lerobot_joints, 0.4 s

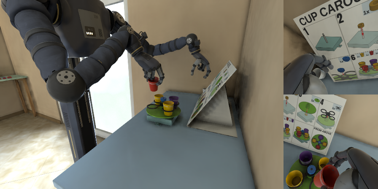R joints 39 12 -67 124 16 -105 91, 389 62 207, -9 33 -94, 98 -13 -14, 41, tips 16 19 124, 24 75 125, 6 75 125, -10 43 56, -22 41 51. L joints 28 54 -20 91 48 -81 36, 546 428 179, -19 -16 -97, -90 -35 24, 66, tips 15 -6 124, 24 -87 126, 6 -87 125, -10 -40 66, -21 -39 60. Torso joints 802. Base. Camera 634 -495 336, -46 83 -30, 88 47 -4
{"right_j1.pos": 39.3, "right_j2.pos": 12.3, "right_j3.pos": -66.7, "right_j4.pos": 124.0, "right_j5.pos": 16.3, "right_j6.pos": -104.7, "right_j7.pos": 91.2, "right_grip.pos": 42, "right_thumb_x.pos": 15.6, "right_thumb_y.pos": 19.3, "right_thumb_z.pos": 124.0, "right_index_x.pos": 23.8, "right_index_y.pos": 75.2, "right_index_z.pos": 125.1, "right_middle_x.pos": 6.1, "right_middle_y.pos": 75.0, "right_middle_z.pos": 125.0, "right_ring_x.pos": -10.0, "right_ring_y.pos": 43.1, "right_ring_z.pos": 55.9, "right_little_x.pos": -21.7, "right_little_y.pos": 41.4, "right_little_z.pos": 50.9, "left_j1.pos": 28.5, "left_j2.pos": 53.9, "left_j3.pos": -20.1, "left_j4.pos": 91.3, "left_j5.pos": 48.2, "left_j6.pos": -81.1, "left_j7.pos": 36.1, "left_grip.pos": 69, "left_thumb_x.pos": 15.0, "left_thumb_y.pos": -6.2, "left_thumb_z.pos": 124.4, "left_index_x.pos": 23.8, "left_index_y.pos": -87.3, "left_index_z.pos": 125.5, "left_middle_x.pos": 6.3, "left_middle_y.pos": -87.3, "left_middle_z.pos": 125.2, "left_ring_x.pos": -9.8, "left_ring_y.pos": -40.2, "left_ring_z.pos": 66.0, "left_little_x.pos": -21.0, "left_little_y.pos": -39.0, "left_little_z.pos": 59.7, "t1.pos": 802.2, "forward.pos": 0.0, "left.pos": 0.0, "turn_left.pos": 0.0}

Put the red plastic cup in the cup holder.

{"right_j1.pos": 46.6, "right_j2.pos": 6.4, "right_j3.pos": -79.3, "right_j4.pos": 117.7, "right_j5.pos": 13.4, "right_j6.pos": -111.8, "right_j7.pos": 89.6, "right_grip.pos": 27, "right_thumb_x.pos": 15.6, "right_thumb_y.pos": 32.2, "right_thumb_z.pos": 122.0, "right_index_x.pos": 22.8, "right_index_y.pos": 67.2, "right_index_z.pos": 124.1, "right_middle_x.pos": 6.1, "right_middle_y.pos": 69.0, "right_middle_z.pos": 124.0, "right_ring_x.pos": -10.1, "right_ring_y.pos": 43.3, "right_ring_z.pos": 55.7, "right_little_x.pos": -21.2, "right_little_y.pos": 41.0, "right_little_z.pos": 51.4, "left_j1.pos": 31.6, "left_j2.pos": 53.8, "left_j3.pos": -26.4, "left_j4.pos": 83.2, "left_j5.pos": 34.5, "left_j6.pos": -72.4, "left_j7.pos": 28.2, "left_grip.pos": 69, "left_thumb_x.pos": 15.1, "left_thumb_y.pos": -6.1, "left_thumb_z.pos": 124.4, "left_index_x.pos": 23.8, "left_index_y.pos": -86.9, "left_index_z.pos": 125.5, "left_middle_x.pos": 6.2, "left_middle_y.pos": -86.9, "left_middle_z.pos": 125.3, "left_ring_x.pos": -9.9, "left_ring_y.pos": -40.0, "left_ring_z.pos": 65.5, "left_little_x.pos": -21.6, "left_little_y.pos": -39.1, "left_little_z.pos": 59.4, "t1.pos": 803.4, "forward.pos": 0.0, "left.pos": 0.0, "turn_left.pos": 0.0}
